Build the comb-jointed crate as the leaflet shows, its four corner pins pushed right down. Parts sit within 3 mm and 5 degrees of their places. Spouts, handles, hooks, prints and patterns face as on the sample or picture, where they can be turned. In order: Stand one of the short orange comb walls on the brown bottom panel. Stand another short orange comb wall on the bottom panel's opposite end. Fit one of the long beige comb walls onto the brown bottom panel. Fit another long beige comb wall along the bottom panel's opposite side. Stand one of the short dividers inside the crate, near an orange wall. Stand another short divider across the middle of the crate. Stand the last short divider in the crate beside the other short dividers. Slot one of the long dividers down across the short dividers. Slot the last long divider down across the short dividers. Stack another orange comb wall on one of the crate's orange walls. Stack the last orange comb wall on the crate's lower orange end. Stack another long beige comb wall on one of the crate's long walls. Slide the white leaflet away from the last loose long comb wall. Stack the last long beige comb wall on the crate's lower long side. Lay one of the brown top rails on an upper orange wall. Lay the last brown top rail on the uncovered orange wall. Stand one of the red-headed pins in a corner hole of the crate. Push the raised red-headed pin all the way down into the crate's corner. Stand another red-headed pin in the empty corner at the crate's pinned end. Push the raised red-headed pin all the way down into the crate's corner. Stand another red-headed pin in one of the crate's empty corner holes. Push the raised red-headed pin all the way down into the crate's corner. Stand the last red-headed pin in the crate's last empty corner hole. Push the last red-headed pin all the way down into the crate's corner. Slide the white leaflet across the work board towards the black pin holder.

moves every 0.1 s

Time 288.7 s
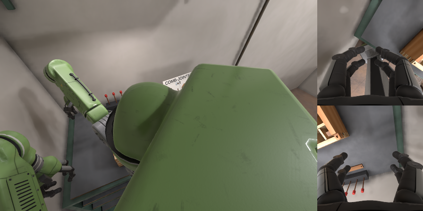C546 R409627361500600500400500493106t518439647i518561647m482561647r482439647e464590313 L415631284500600500558500582024t518520647i518480646m482480647r482520646e457592223 E420546

R501518498e499520501 L501519499e499519501
R501518499e499519501 L501518499e499519501
R501517499e499518501 L501517499e499518501
R501517499e499519501 L501518499e499518501
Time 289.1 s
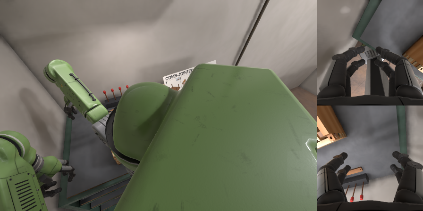C546 R409627361500600500400500493106t518439647i518561647m482561647r482439647e464590313 L415631284500600500558500582024t518520647i518480646m482480647r482520646e457591223 E420546

R502517499e499519501 L501518498e499519501
R501518499e499519501 L501518498e499519501
R501518498e499519501 L501517499e499518501
R501517498e499518500 L501517499e499518501
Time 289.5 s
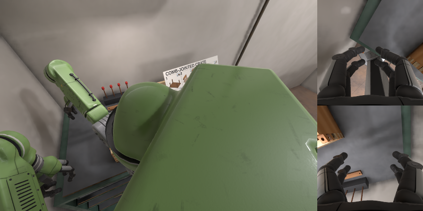C546 R409627361500600500400500493106t518439647i518561647m482561647r482439647e464591313 L415631284500600500558500582024t518520647i518480646m482480647r482520646e457592223 E420546

R501516499e499518501 L501517499e499518501
R501517499e499519501 L501518498e499519501
R501518499e499519501 L501519499e499519501
R501518498e499519500 L501518499e499519501
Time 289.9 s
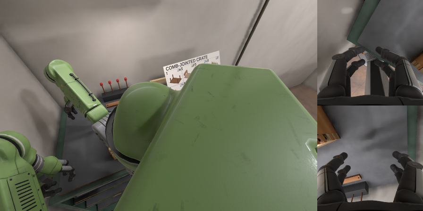C546 R409627361500600500400500493106t518439647i518561647m482561647r482439647e464590313 L415631284500600500558500582024t518520647i518480646m482480647r482520646e457591223 E420546

R501518499e499519501 L501518499e499518501
R501517499e499519501 L501517498e499518501
R501516499e499517501 L501517498e499517501
R501515498e499516500 L501515499e499516501
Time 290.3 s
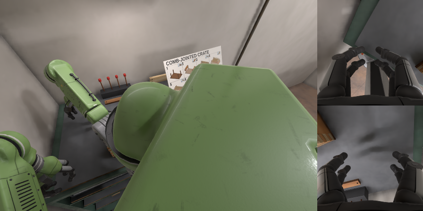C546 R409627361500600500400500493106t518439647i518561647m482561647r482439647e464591313 L415631284500600500558500582024t518520647i518480646m482480647r482520646e457592223 E420546

R501513498e499515501 L501513499e498515502
R501509499e498512502 L501509499e498512502
Re498505501 Le499505501
Re498501501 Le499501501
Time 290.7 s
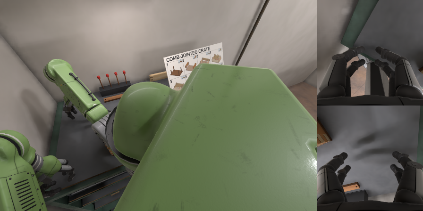C546 R409626361500600500400500493106t518439647i518561647m482561647r482439647e464590313 L415630284500600500558500582024t518520647i518480646m482480647r482520646e457592223 E420546

hold
hold
hold
R505496504501502500500
R510492510501504500500
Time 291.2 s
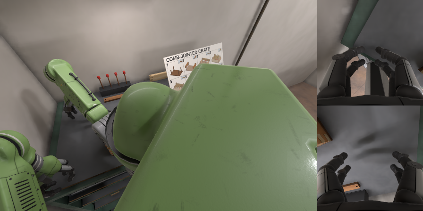C546 R409626361500600501400500494106t518439647i518561647m482561647r482439647e465590314 L415630284500600500558500582024t518520647i518480646m482480647r482520646e457592223 E420546

R517487518502506500500
R523482525503508500500
R530478532504511500500
R533475536505512500500
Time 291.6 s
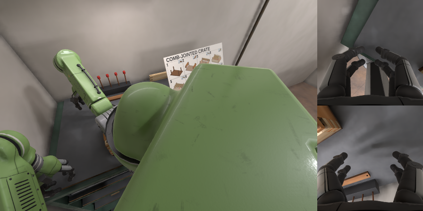C546 R418619372500600504400500506106t518439647i518561647m482561647r482439647e468586317 L415630284500600500558500582024t518520647i518480646m482480647r482520646e457592223 E420546

R534474538505513499500
R534474537504513499500
R535474537504513499500
R536474536505513499500
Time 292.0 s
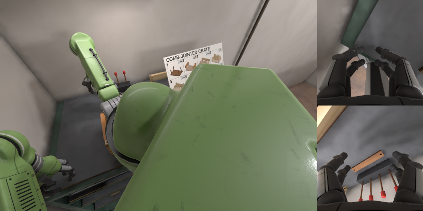C546 R433609388502600510403500524106t518439647i518561647m482561647r482439647e471579325 L415630284500600500558500582024t518520647i518480646m482480647r482520646e457592223 E420546

R537474535505513498500
R537475534505513498500
R538476534505514498500
R540479535505514498500
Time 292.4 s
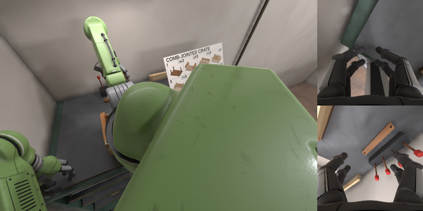C546 R446600402506599514409500540106t518439647i518561647m482561647r482439647e475572333 L415630284500600500558500582024t518520647i518480646m482480647r482520646e457592223 E420546

R542485534505514498500
R544491534506515497500
R546500533505515497500e512504521
R546507531505515497500
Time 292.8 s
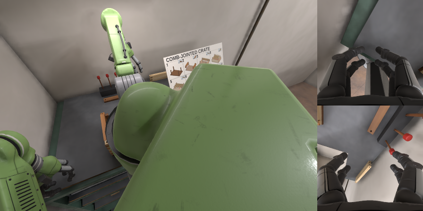C546 R464594417514597518419500559106t518439647i518561647m482561647r482439647e480570342 L415630284500600500558500582024t518520647i518480646m482480647r482520646e457592223 E420546

R545515529505515496500
R545521527505515496500
R545524525504515496500
R545524524504515496500
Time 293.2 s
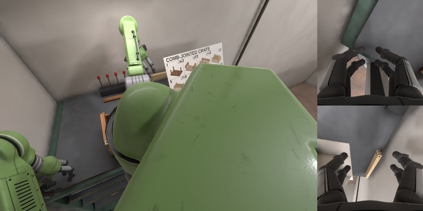C546 R484601430523595520435500576106t518439647i518561647m482561647r482439647e486577351 L415630283500600500558500582024t518520647i518480646m482480647r482520646e457592223 E420546

R545524523504514496500
R545524522504514496500
R541522520503513496500
R536519517503511496500
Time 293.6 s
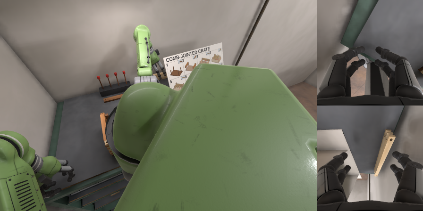C546 R505613441533593517454501589106t518439647i518561647m482561647r482439647e492581358 L414630283500600500558500582024t518520647i518480646m482480647r482520646e456592223 E420546

R527514512503508497500
R517509507502505498500
R508504502
hold
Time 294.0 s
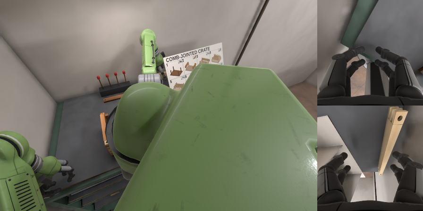C546 R513617445538591515462500593106t518439647i518561647m482561647r482439647e495582361 L414630283500600500558500582024t518520647i518480646m482480647r482520646e456592223 E420546

hold
hold
hold
hold
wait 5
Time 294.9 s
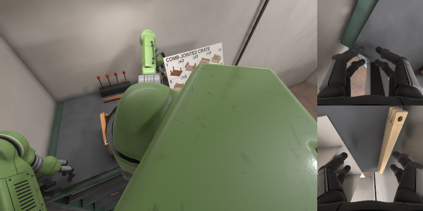C546 R513617445538591516462500592106t518439647i518561647m482561647r482439647e495582361 L414630283500600500558500582024t518520647i518480646m482480647r482520646e456592223 E420546

R499501501500501500500
R498503503
R497505503
R497506502
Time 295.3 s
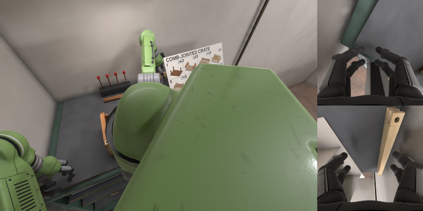C546 R512619446538591515463500593106t518439647i518561647m482561647r482439647e494581362 L414630283500600500558500582024t518520647i518480646m482480647r482520646e456592223 E420546

R499507501
R501507499
R501507498
R501508498
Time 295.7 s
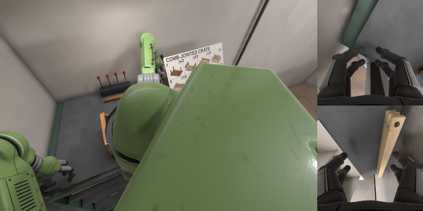C546 R512622447538591515463500593106t518439647i518561647m482561647r482439647e494582362 L414630283500600500558500582024t518520647i518480646m482480647r482520646e456592223 E420546

R501509499
R501511498
R501512498
R501512498
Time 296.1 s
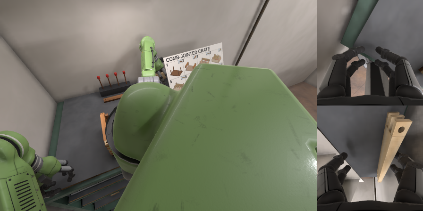C546 R512627447538591515463500593106t518439647i518561647m482561647r482439647e494585362 L414630283500600500558500582024t518520647i518480646m482480647r482520646e456592223 E420546

R501510498
R500508498
hold
R501500498
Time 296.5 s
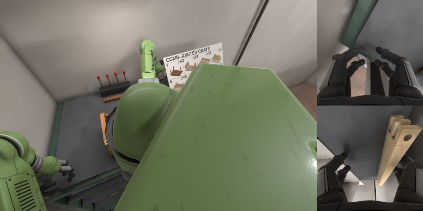C546 R512631447538591515463500593106t518439647i518561647m482561647r482439647e494587361 L414630283500600500558500582024t518520647i518480646m482480647r482520646e456592223 E420546

hold
hold
Rt500503500i500497500m500497500r500503500
Rt500509500i500491500m500492500r500508500
Rt500512500i500488500m500488500r500512500
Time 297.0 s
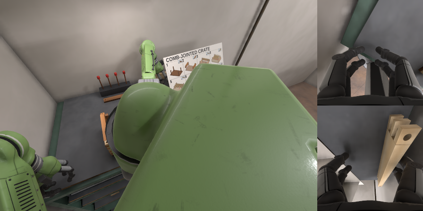C546 R512631447538591515463500593095t518445647i518556646m482556647r482444647e494587361 L414630283500600500558500582024t518520647i518480646m482480647r482520646e456592223 E420546

Ri500488500m500488500r500512500
Rt500505500i500488500m500488500r500512500
Rt500504500i500488500m500488500r500512500
Rt500505500i500488500m500488500r500512500
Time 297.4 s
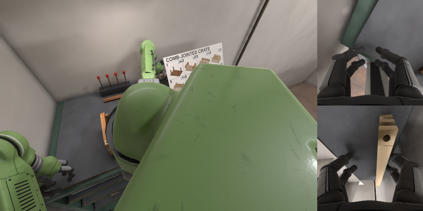C546 R512631447538591515463500593075t518452647i518544646m482543647r482457647e494587361 L414630283500600500558500582024t518520647i518480646m482480647r482520646e456592223 E420546

Rt500507500i500501500m500488500r500512500
Rt500508500m500488500r500512500
Rt500509500m500488500r500512500
Rt500512500m500495500r500505500
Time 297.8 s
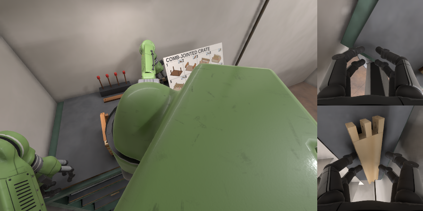C546 R512631447538591515463500593065t518463647i518544646m482528647r482473647e494587361 L414630283500600500558500582024t518520647i518480646m482480647r482520646e456592223 E420546

Rt500512500m500495500
Ri500499500m500499500r500501500
Rt500502499i500491500m500491498r500509498
Rt500509496i500478497m500480494r500521494
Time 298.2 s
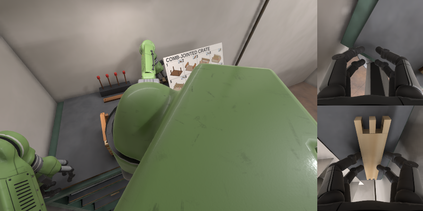C546 R512631447538591515463500593051t518473646i518539646m482522646r482478646e494587361 L414630283500600500558500582024t518520647i518480646m482480647r482520646e456592223 E420546

Rt500516494i500469494m500473490r500527490
Rt500517495i500473494m500477491r500523491
Rt500519494i500473493m500486494r500515494
Ri500474493m500489496r500512496
Rt500517495i500475494m500490496r500511496
Rt500516495i500477494m500491496r500509496
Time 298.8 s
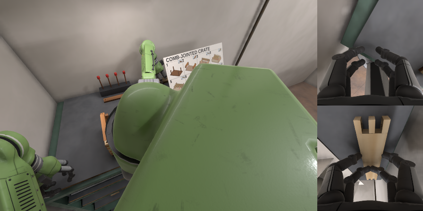C546 R512631447538591515463500593044t518474646i518534646m482506642r482495642e494587361 L414630283500600500558500582024t518520647i518480646m482480647r482520646e456592223 E420546

Rt500515496i500479495m500493497r500507497
Rt500513497i500481496m500494498r500505498
Rt500512497i500483497m500496499r500504499
Rt500511497i500484497m500497499r500503499
Rt500510497i500486497m500499499r500501499
Rt500508498i500488498m500500499r500499500
Ri500489498m500501500
Rr500499500
Rt500509498i500488498r500501500
Rm500499500
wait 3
Rt500507498i500489498m500501500r500499500
Ri500490498
Ri500490499m500501501r500498501
Rr500499500
R501497498i500489498m500499500
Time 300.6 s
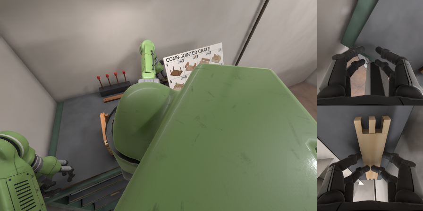C546 R512631447538591515463500593046t518474646i518536647m482509644r482492643e494587361 L414630283500600500558500582024t518520647i518480646m482480647r482520646e456592223 E420546

R501496498
R501495499
R501495499
R500495498
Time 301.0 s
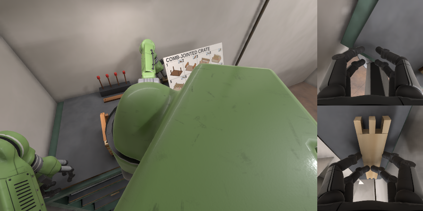C546 R512630447538591515463500593046t518474646i518536646m482508643r482492643e494587361 L414630283500600500558500582024t518520647i518480646m482480647r482520646e456592223 E420546

hold
hold
hold
R498501497
R495502495
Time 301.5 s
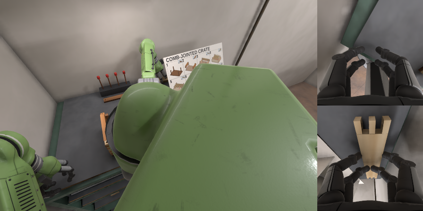C546 R511630447538591515463500593046t518474646i518536646m482508643r482492643e494587361 L414630283500600500558500582024t518520647i518480646m482480647r482520646e456592223 E420546

R490502492
R487500490
R486499490
R485499490
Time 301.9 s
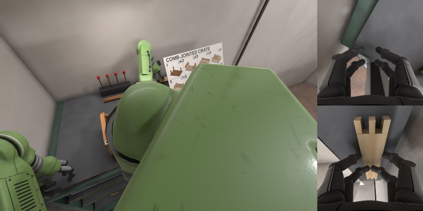C546 R506630444538591516463500593046t518474646i518536646m482508643r482492643e491590359 L414630283500600500558500582024t518520647i518480646m482480647r482520646e456592223 E420546

R485499489
R485498490
R486499490
R486499490
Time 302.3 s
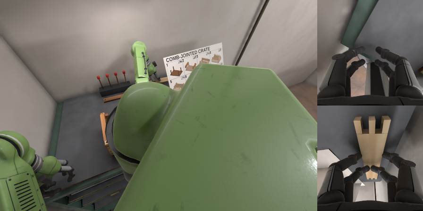C546 R500630441538591516463500593046t518474646i518536646m482508643r482492643e488593357 L414630283500600500558500582024t518520647i518480646m482480647r482520646e456592223 E420546

R485498490
R485498490
R486499490
R486499490
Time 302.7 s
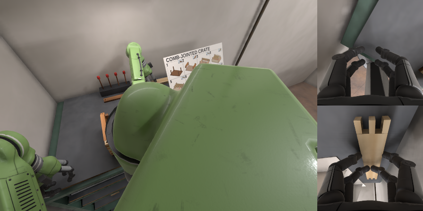C546 R493631437538591515463500593046t518474646i518536646m482508643r482492643e485595354 L415630283500600500558500582024t518520647i518480646m482480647r482520646e457592223 E420546

R487499491
R489499492
R494498494
R499498497
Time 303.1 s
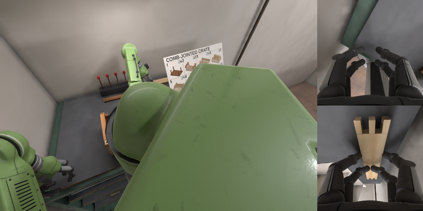C546 R488630434538591515463500593046t518474646i518536646m482508643r482492643e483596353 L415630283500600500558500582024t518520647i518480646m482480647r482520646e457592223 E420546

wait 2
Rt500506499i500491499r500501500
Rt500502500i500497500r500501500
Rt500499500i500501500m500501500r500499500
Rt500499500i500501500m500502500r500498500
Rt500498499i500502499m500503500r500497500
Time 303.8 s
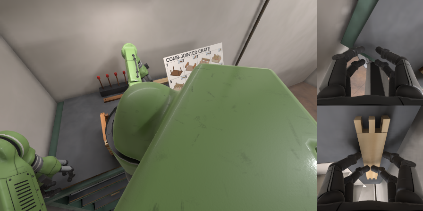C546 R488630434538591515463500593049t518473647i518537647m482509643r482491643e483596353 L415630283500600500558500582024t518520647i518480646m482480647r482520646e457592223 E420546

Rt500498499i500502499m500503500r500496500
Rt500495500i500505500m500508501r500491501
Rt500490501i500511501m500521503r500478503
Rt500489501i500512501m500526503r500475503
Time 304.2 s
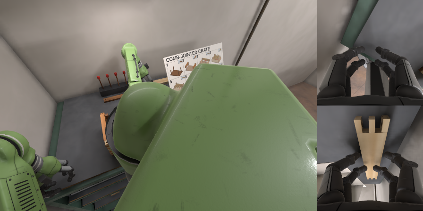C546 R488630434538591515463500593060t518467647i518543647m482518645r482481644e483596353 L415630283500600500558500582024t518520647i518480646m482480647r482520646e457592223 E420546

Rt500493500i500507500m500521502r500480502
Ri500501500
Ri500497499m500505500r500495500
Ri500496500
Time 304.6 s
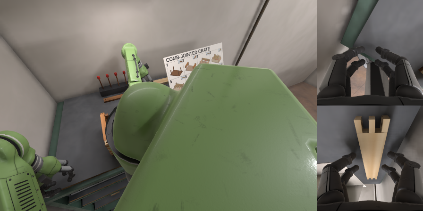C546 R488630434538591515463500593073t518460647i518549647m482538647r482462646e483596353 L415630283500600500558500582024t518520647i518480646m482480647r482520646e457592223 E420546

Ri500496500m500502500
Ri500496500r500499500
Ri500495500m500501500
Ri500495500
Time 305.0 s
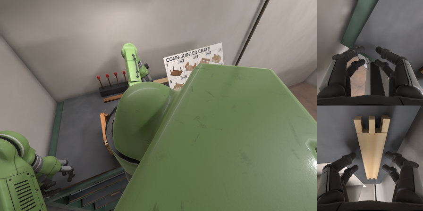C546 R488630434538591515463500593067t518460647i518542647m482540646r482461646e483596353 L415630283500600500558500582024t518520647i518480646m482480647r482520646e457592223 E420546

hold
hold
R501495499500500501500
R501492499499500502500
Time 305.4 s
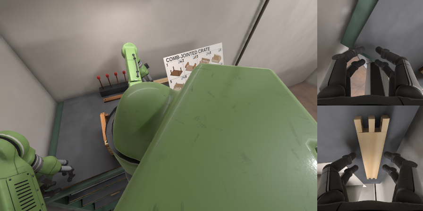C546 R488629434537592515463500593064t518460647i518540647m482540646r482460646e483595353 L415630283500600500558500582024t518520647i518480646m482480647r482520646e457592223 E420546

R502492499499500504500
R502495499498500506500
R502497500498500507500
R502497500497500507500
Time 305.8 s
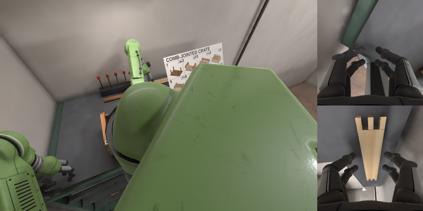C546 R488628435531594513463500593064t518460647i518540647m482540646r482460646e485593355 L415630283500600500558500582024t518520647i518480646m482480647r482520646e457592223 E420546

R503498500497500507500
R502497500498500507500
R502498499498500507500
R502497499497500507500
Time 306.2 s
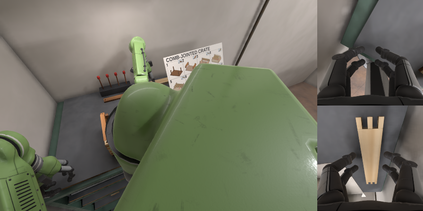C546 R489628435520598508463499593064t518460647i518540647m482540646r482460646e488590357 L415630283500600500558500582024t518520647i518480646m482480647r482520646e457592223 E420546

R502498500497500507500
R502498500497500507500
R503498499498500507500
R502497499498500507500
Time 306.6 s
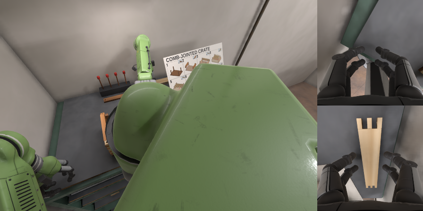C546 R489628435511599505463500593064t518460647i518540647m482540646r482460646e491587359 L415630283500600500558500582024t518520647i518480646m482480647r482520646e456592223 E420546

R502497500497500507500
R503497500497500507500
R502498499498500506500
R502499499499500504500
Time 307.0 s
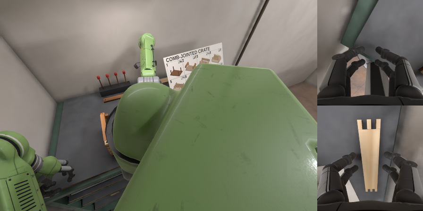C546 R489627436501600501463500593064t518460647i518540647m482540646r482460646e494584361 L414630283500600500558500582024t518520647i518480646m482480647r482520646e456592223 E420546

hold
R501499498500500501500
hold
hold
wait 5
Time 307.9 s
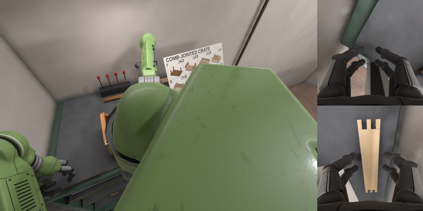C546 R489627436500600500463500593064t518460647i518540647m482540646r482460646e495584361 L414630283500600500558500582024t518520647i518480646m482480647r482520646e456592223 E420546

R501503498
R500508498500499500500
R500512498
R500513499
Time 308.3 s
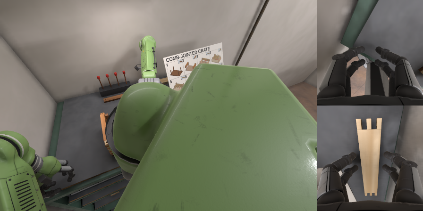C546 R489631436500600500462500593064t518460647i518540647m482540646r482460646e495586361 L414630283500600500558500582024t518520647i518480646m482480647r482520646e456592223 E420546

R501512498
R501508498
R501504498
hold
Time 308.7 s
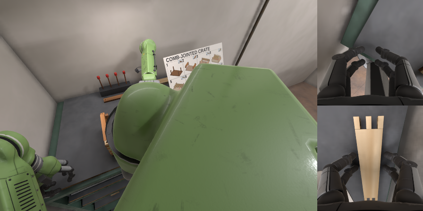C546 R489635436500600500462500593064t518460647i518540647m482540646r482460646e495589360 L414630283500600500558500582024t518520647i518480646m482480647r482520646e456592223 E420546

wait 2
Rt500505500i500495500m500495500r500505500
hold
Rt500505500i500495500m500495500r500505500
Rt500505500i500495500m500495500r500505500
